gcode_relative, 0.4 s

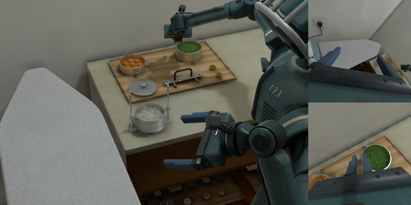R 412 -729 116, 8 -73 -68, -99 -11 0, 16. L 362 312 450, 84 -37 -39, -27 -92 28, 110. Base. Camera 333 1161 1199, 8 -79 -60, -100 -8 -2

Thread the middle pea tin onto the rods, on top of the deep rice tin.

T1 G91 G1 X-0.4 Y-11.1 Z-19.5 A0.1 B-0.1 C-2.2 S16.0
